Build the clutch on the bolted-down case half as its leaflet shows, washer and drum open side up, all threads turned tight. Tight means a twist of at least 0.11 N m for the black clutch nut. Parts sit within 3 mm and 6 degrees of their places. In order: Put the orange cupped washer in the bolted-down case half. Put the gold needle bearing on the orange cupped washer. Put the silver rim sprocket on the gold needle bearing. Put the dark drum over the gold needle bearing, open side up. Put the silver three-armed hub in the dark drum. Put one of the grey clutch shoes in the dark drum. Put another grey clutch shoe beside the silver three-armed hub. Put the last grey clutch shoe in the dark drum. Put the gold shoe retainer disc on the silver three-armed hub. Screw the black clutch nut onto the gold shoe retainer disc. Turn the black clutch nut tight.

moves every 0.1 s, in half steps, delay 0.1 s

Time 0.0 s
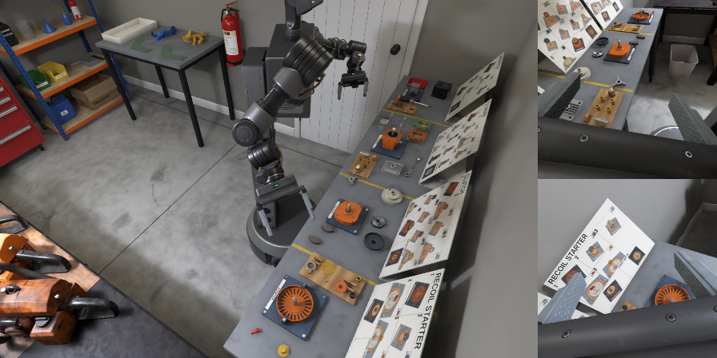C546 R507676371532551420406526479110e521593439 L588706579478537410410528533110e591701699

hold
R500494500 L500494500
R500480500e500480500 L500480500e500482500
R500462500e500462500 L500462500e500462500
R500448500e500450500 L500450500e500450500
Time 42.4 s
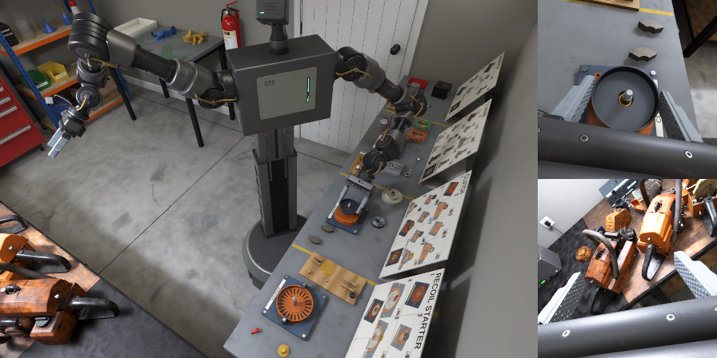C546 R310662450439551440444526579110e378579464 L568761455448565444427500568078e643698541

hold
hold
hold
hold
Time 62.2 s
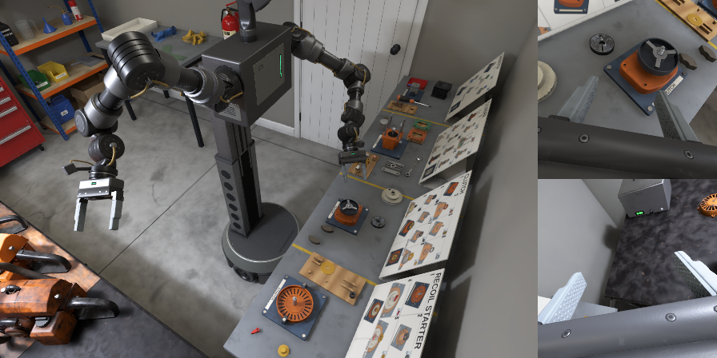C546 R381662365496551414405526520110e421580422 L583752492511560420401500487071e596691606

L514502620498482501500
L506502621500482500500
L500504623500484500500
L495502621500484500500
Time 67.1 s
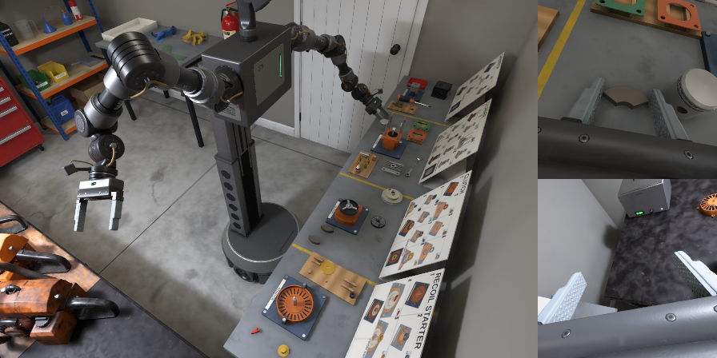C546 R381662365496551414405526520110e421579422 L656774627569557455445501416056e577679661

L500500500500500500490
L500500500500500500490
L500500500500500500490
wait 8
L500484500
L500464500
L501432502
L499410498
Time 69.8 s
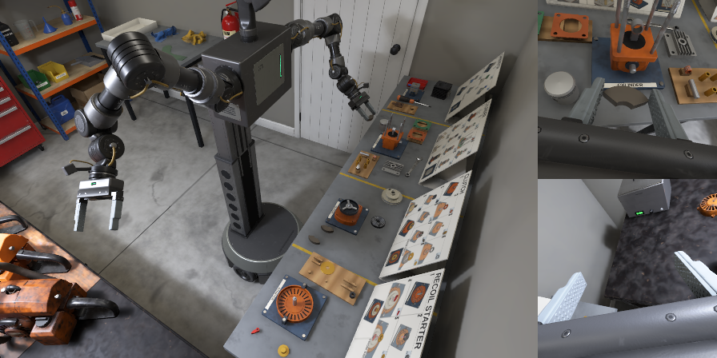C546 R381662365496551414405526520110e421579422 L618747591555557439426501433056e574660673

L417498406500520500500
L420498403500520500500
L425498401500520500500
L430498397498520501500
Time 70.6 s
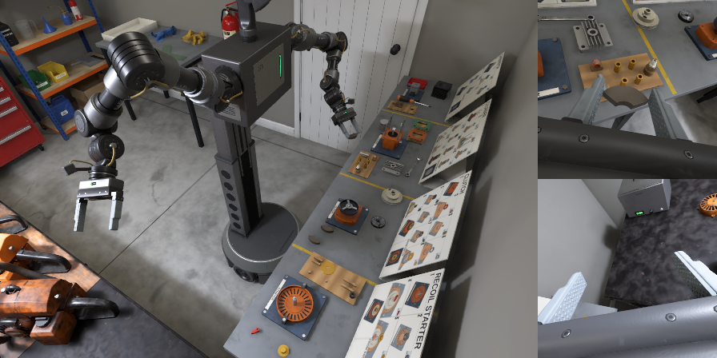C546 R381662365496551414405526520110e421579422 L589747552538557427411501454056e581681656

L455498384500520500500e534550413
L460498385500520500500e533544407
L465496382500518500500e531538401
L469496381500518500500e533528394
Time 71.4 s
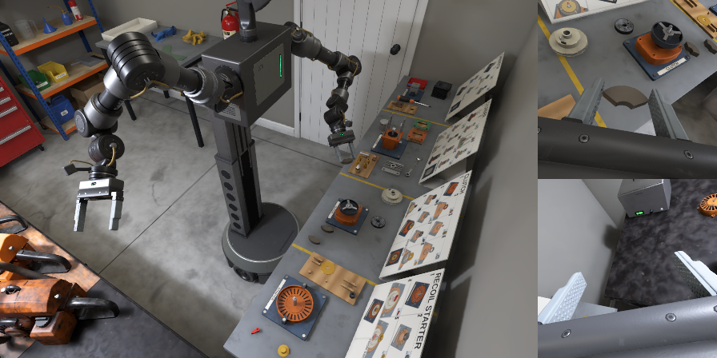C546 R381662365496551414405526520110e421579422 L576746506519557420403501477056e593693616

L486496380500516500500
L486496380500518500500
L485496379500518500500
L486498380500516500500
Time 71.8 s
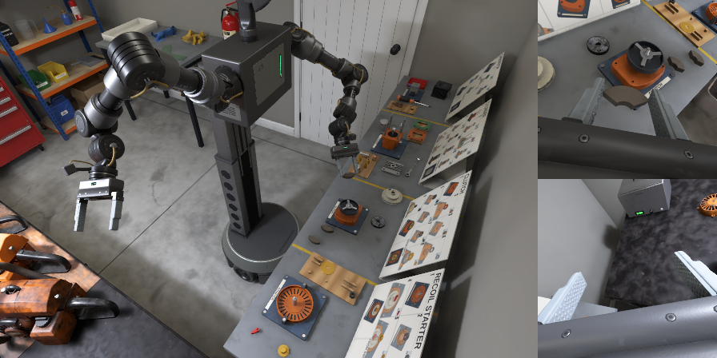C546 R381662365496551414405526520110e421579422 L573745482509557418401500489056e595693594

L486498380500516500500
L487498382500516500500e484482386
L488500390500516500500
L488508406500514500500
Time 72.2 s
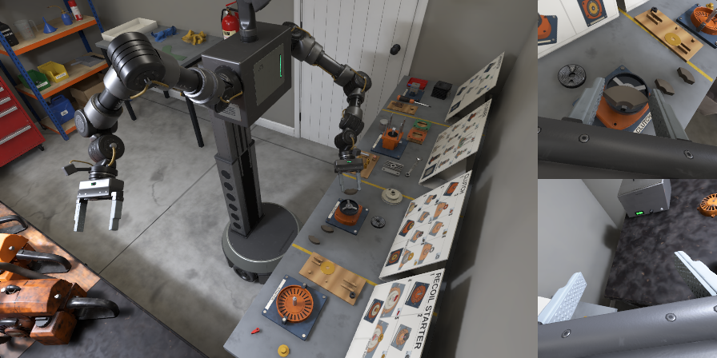C546 R381662365496551414405526520110e421579422 L571745458500557418400500500056e592690572

L493524440
L497536477
L501542502
L500534506
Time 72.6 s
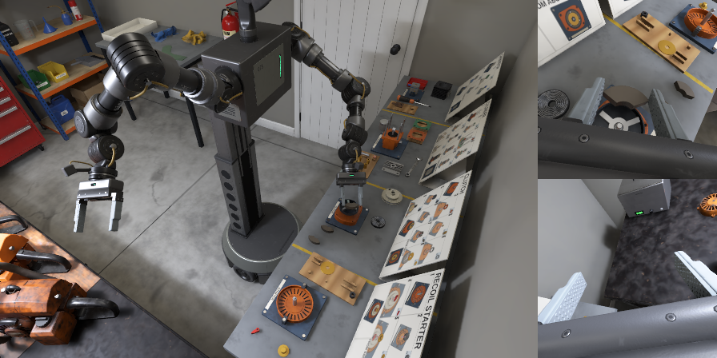C546 R381663365496551414405526520110e421579422 L569750448496557418400500505056e587692564

L500522504
hold
hold
hold
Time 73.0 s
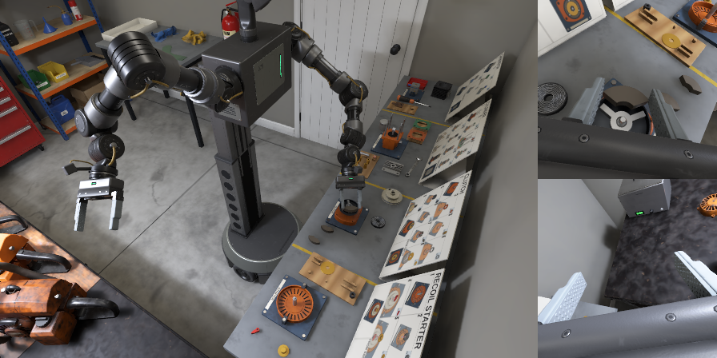C546 R381662365496551414405526520110e421579422 L569754448496557418400500505056e586693564

hold
L502500504
L500502504500502500500
L500504504
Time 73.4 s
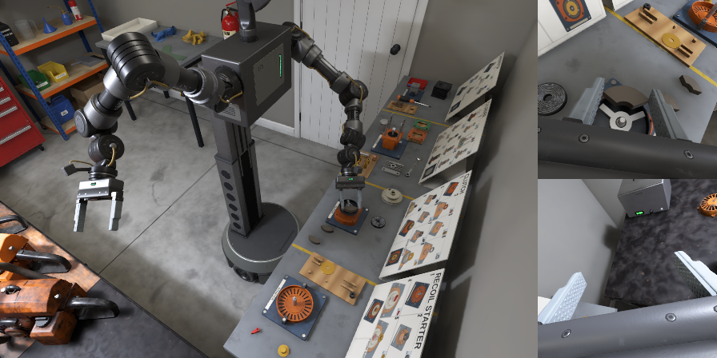C546 R381662365496551414405526520110e421579422 L569754449496557418400500505056e586693564

L500506504
L500508504
L500510504
L502508504
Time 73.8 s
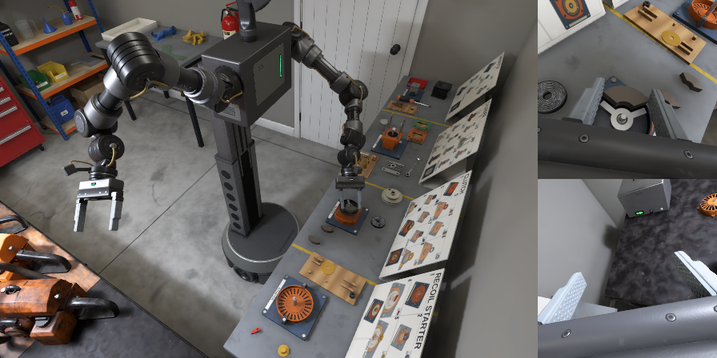C546 R381662365496551414405526520110e421579422 L569756449496557418400500506056e586694565

L501508502
hold
hold
hold
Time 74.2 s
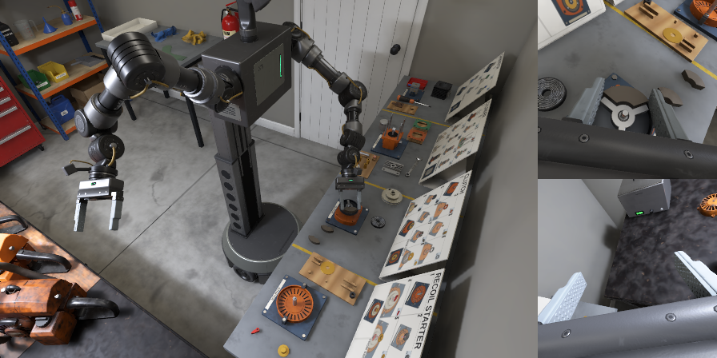C546 R381662365496551414405526520110e421579422 L569757450496557418400500505056e585695565

L500502500
L500506500500500500511
hold
hold
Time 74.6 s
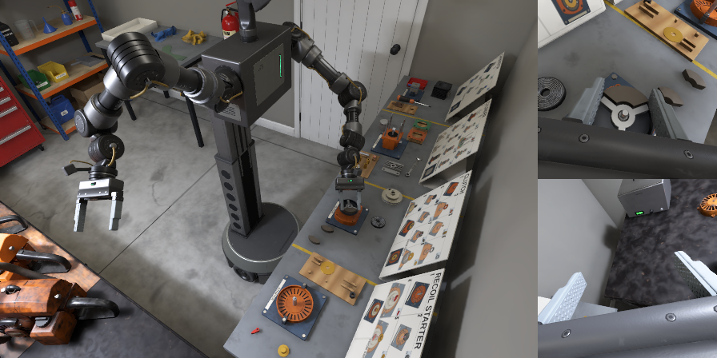C546 R381662365496551414405526520110e421579422 L569758449496557418400500505067e585695564

L501502502
hold
hold
hold
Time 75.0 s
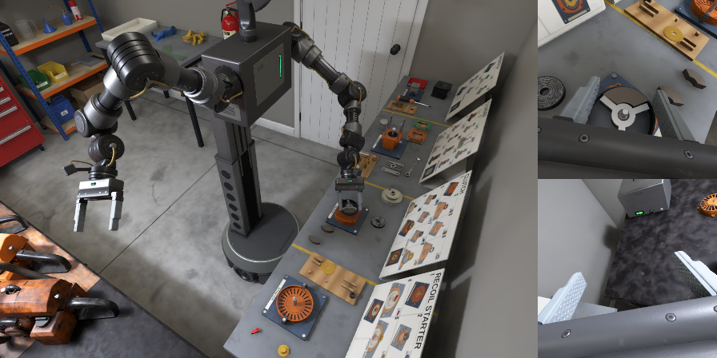C546 R381662365496551414405526520110e421579422 L569758450496557418400500505067e585695564

R513506506500494500461e486494512 L500484500
R528514510501488502500e470490523 L503466503
R551528520501476502500e454492530 L519444520500496500500
R570538528501466502500e439498531 L537436543501490502500
R583546533502460504500e435510526 L556436564500486500500
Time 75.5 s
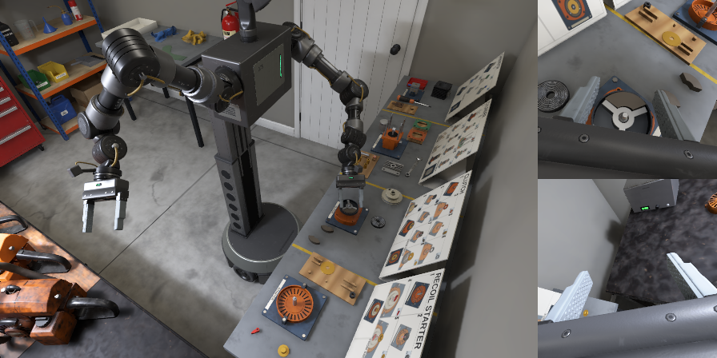C546 R388666367505552415404525510079e413578427 L571751452497557418400500504067e590691569

R584548537502458504500e430514529 L564442573500484500500
R584552542502458504500e437524519 L570452582500482500500
R578554544502458504500e438530517 L569460586500482500500
R573556546502458504500e441536513 L567470590500480500500
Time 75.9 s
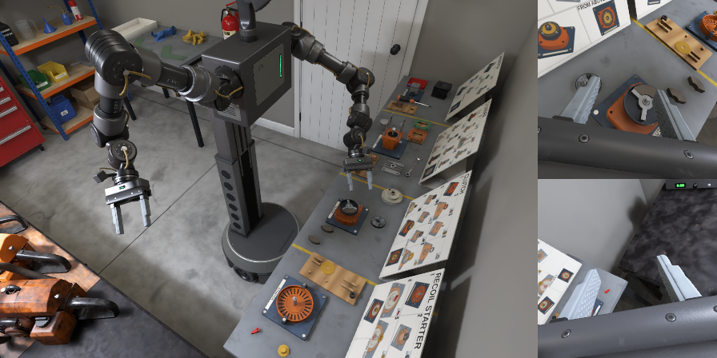C546 R406677376529553420405522479071e401582431 L586739469508557418400500491067e598685586

R569556548502458504500 L560478584500482500500
R564558552502458504500 L547486569500486500500
R559560556500458504500 L532492547500490500500
R554562558499458503500 L515498522
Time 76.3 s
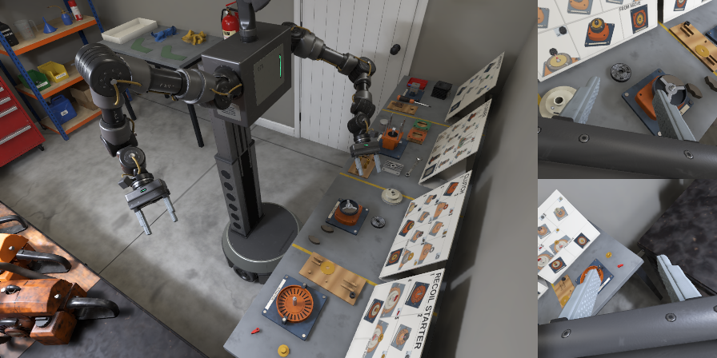C546 R417687385546554430412519457071e393591430 L595736482515557419402500481067e601682600

R548564560499458503500
R541566563500458504500
R537566569500458504500
R537564571500458504500
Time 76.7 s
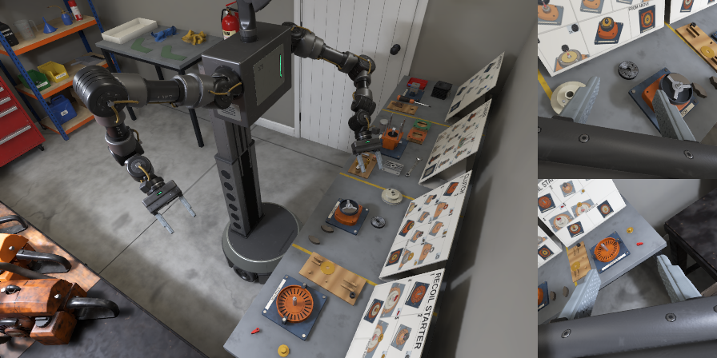C546 R426700396563555445427517434071e388604425 L596736483516557420402500480067e601682600

R540562568499458503500
R549562562499458503500
R557560557499458503500e514556466
R567556553498458505500e520548468
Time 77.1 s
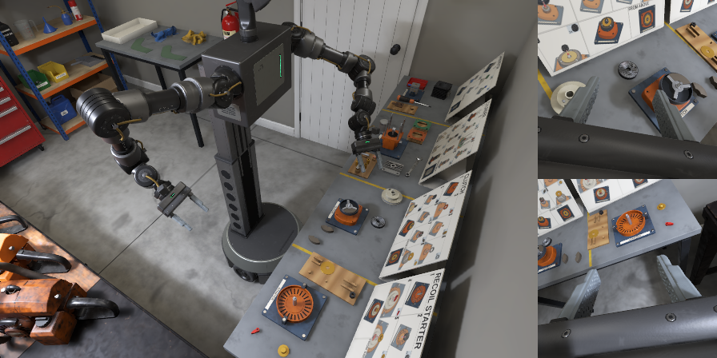C546 R436713411576556466451514414071e389616419 L596736483516557420402500480067e601682600

R569552548498458505500
R576550545497458503500
R582548542499458503500
R586546536497460503500
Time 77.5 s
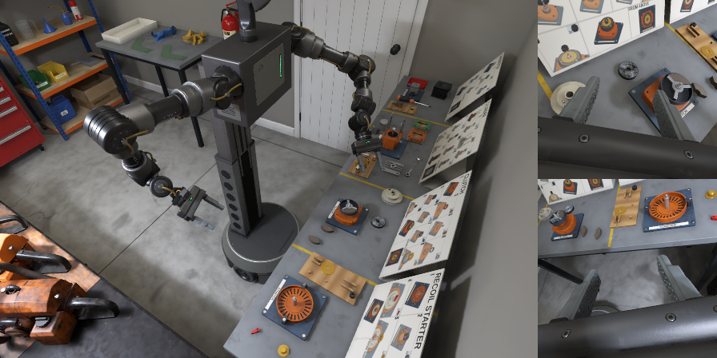C546 R451723420581557488477512403071e392623414 L596736483516557420402500480067e601682600

R589544533497460503500
R594544531496458502500
R598542529496458502500
R599540527496458502500
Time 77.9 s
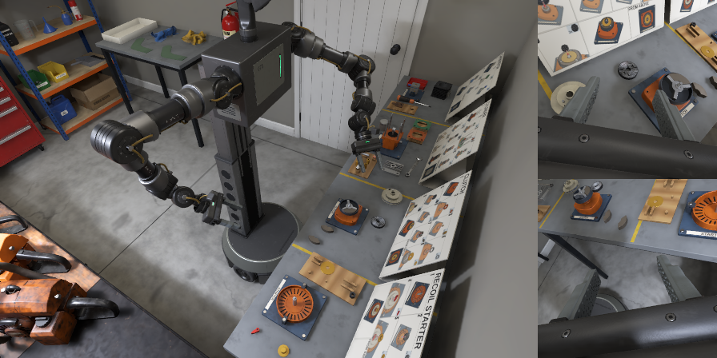C546 R467731425581558506501509400071e394632411 L596736483516557420402500480067e601682600

R600540524496458502500
R604540523496458502500
R607538519496458502500
R609538518496458502500
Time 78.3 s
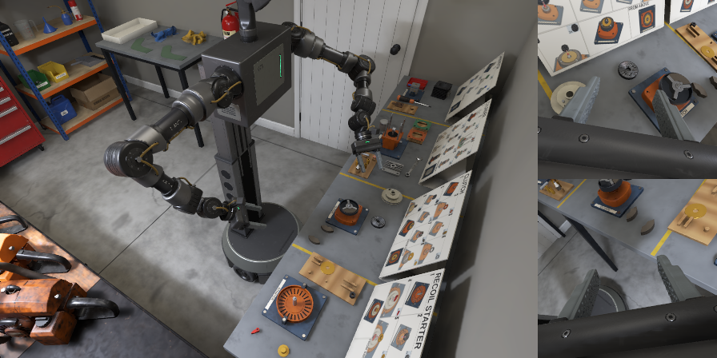C546 R487739430576559527529507405071e400648407 L596736483517557420402500480067e601682600

R608538517496460502500
R607538519496460502500
R609538518494458502500
R607538519494458500500e622578483
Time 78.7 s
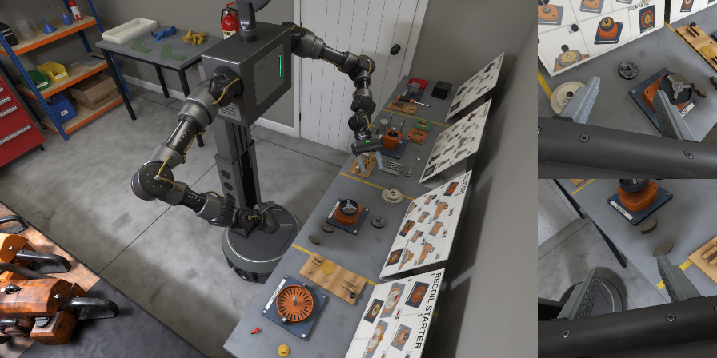C546 R509747433566559546554504416071e416666404 L596736483517557420402500480067e601682600

R609540518496458500500e638562485
R606540517496458500500
R606538515496460500500
R597538515496462500500
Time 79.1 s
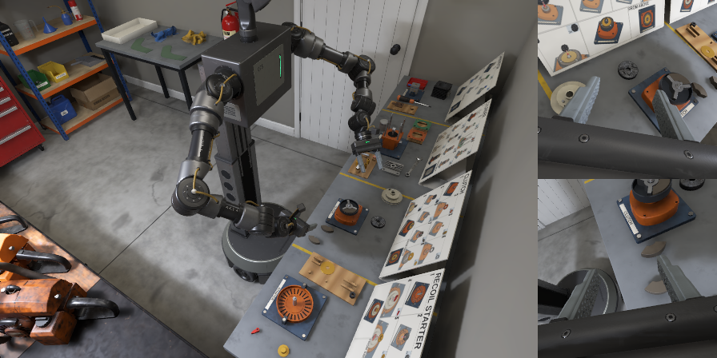C546 R530754437551561561576502435071e444677402 L596736483517557420402500480067e601683600

R585540513497468499500
R553540509497480499500
R521538504
R500526500
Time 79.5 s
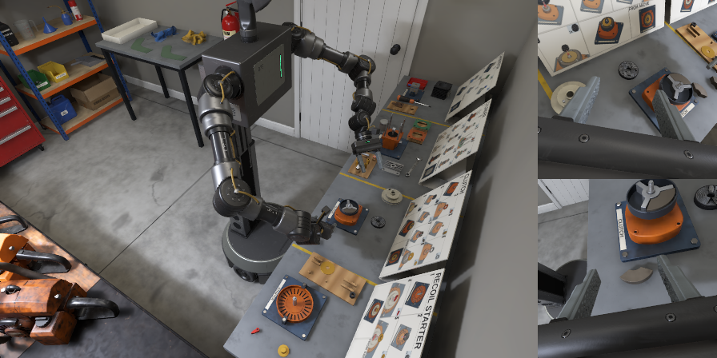C546 R544763439539561569587500450071e466682406 L596736483516557420402500480067e601682600

hold
hold
hold
hold
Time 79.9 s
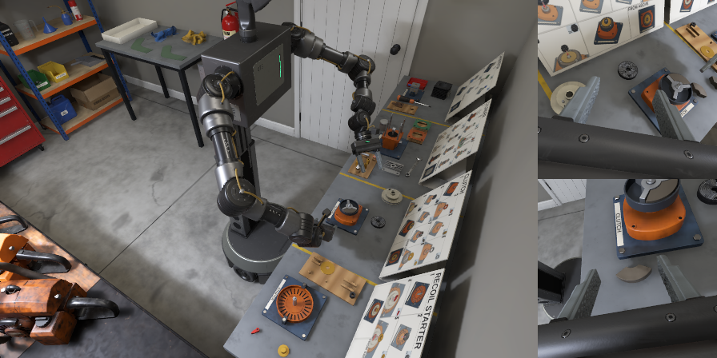C546 R544764439540561568587500450071e466682407 L596736483516557420402500480067e601682600

hold
R506510509
R513522516500502500500
R517538521
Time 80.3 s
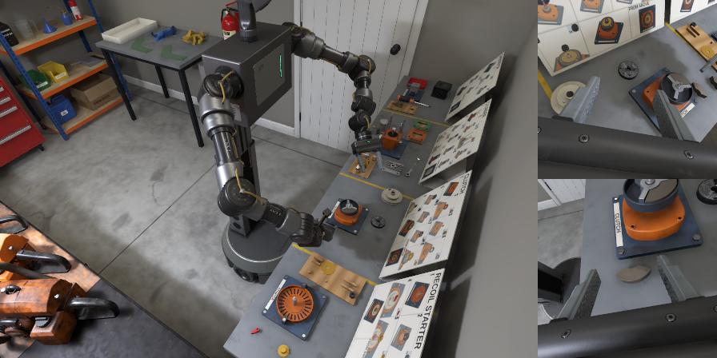C546 R545765440540561568586500450071e467684408 L596736483516557420402500480067e601683600

R516544517
R509536511
R504524505
R498510501498502501500
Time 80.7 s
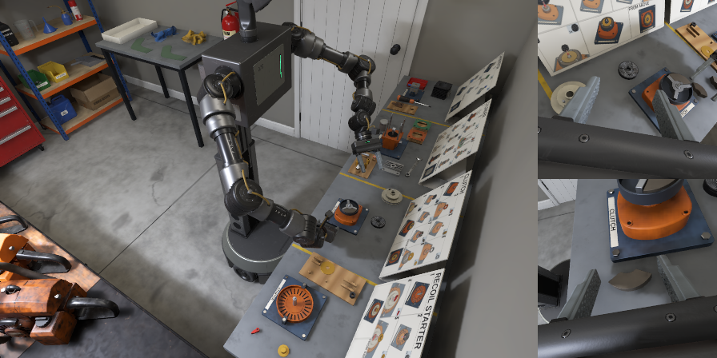C546 R547773443540561568586500449071e471688411 L596736483516557420402500480067e601682600

R497504499
hold
R500500500500500500460
R501500502500500500460
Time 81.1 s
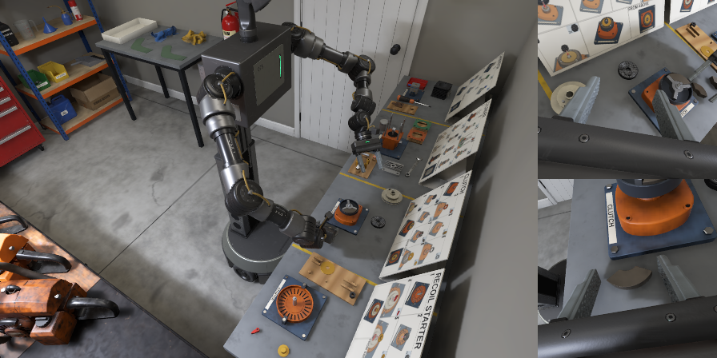C546 R547774442540562567586500448071e471688411 L596736483516557420402500480067e601682600

R500500500500500500460
R500500500500500500460
R500500500500500500490
R500500500500500500490
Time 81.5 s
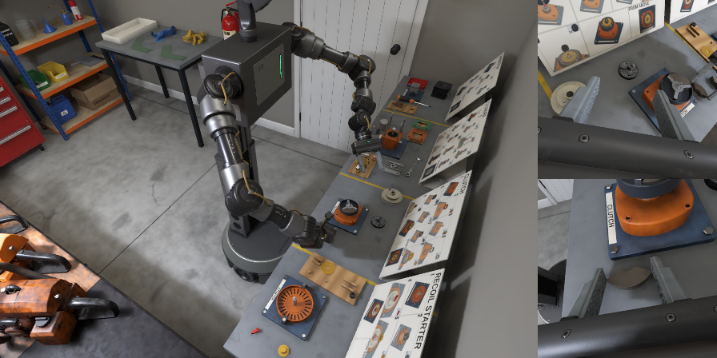C546 R547774442540562567586500448056e471688411 L596736483516557420402500480067e601682600

R500500500500500500490
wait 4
R500482500
R501462502
R505432502500506500500
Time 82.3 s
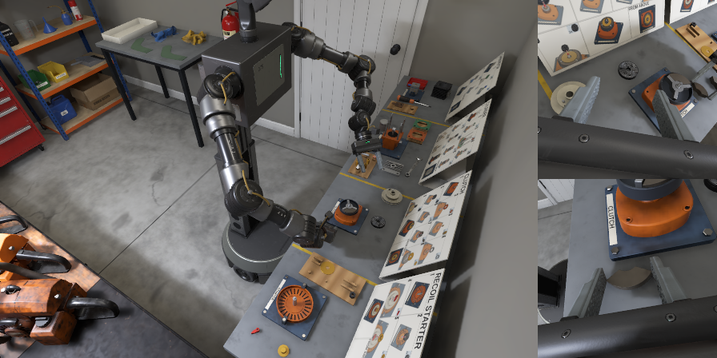C546 R547770442541562567586500448056e469687410 L596736483516557420402500480067e601683600

R509410505500516500500
R515392509500526500500
R518386512500534500500
R522392513498540501500
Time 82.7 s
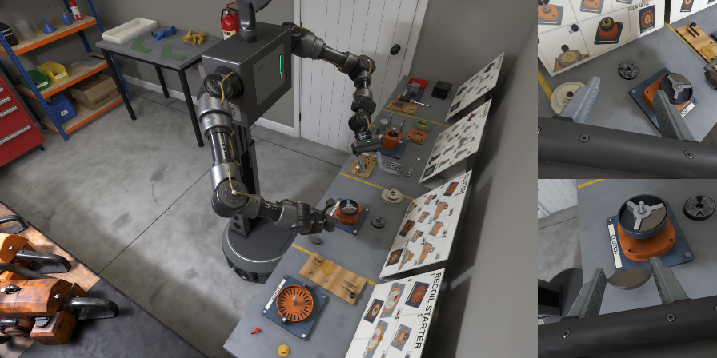C546 R550749444552563558574500433056e458680404 L596736483516557420402500480067e601683600

R525404509498542501500
R526428507497542503500
R529448501496540506500
R528470499497540508500
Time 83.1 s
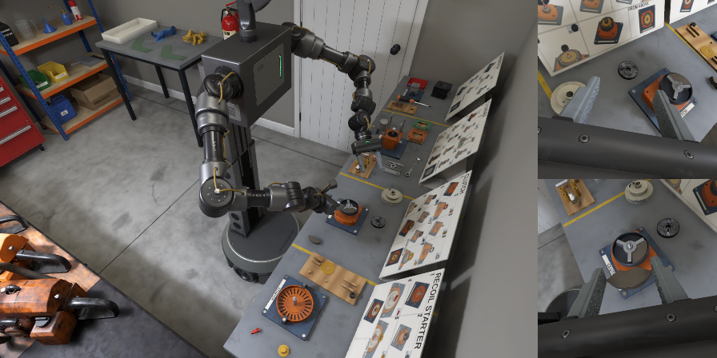C546 R555736445563565542555500417056e452677402 L596736483516557420402500480067e601683600

R527484498497540508500
R526492500496540506500
R524496501496542506500
R522498506498542505500
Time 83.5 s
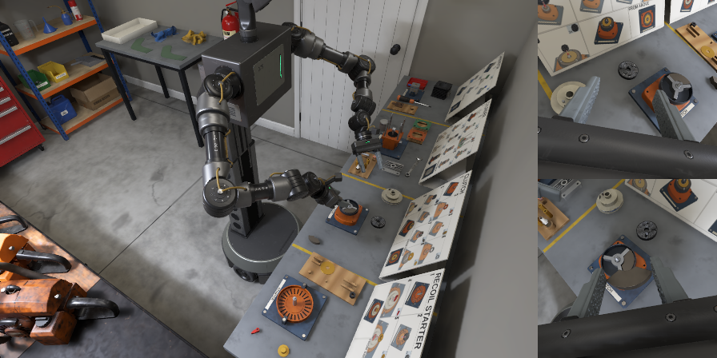C546 R560734445569569522531500405056e455678403 L596736483516557420402500480067e601682600

R521498509500542504500
R519500514501542502500
R515502516500542500500
R512506519499542498500
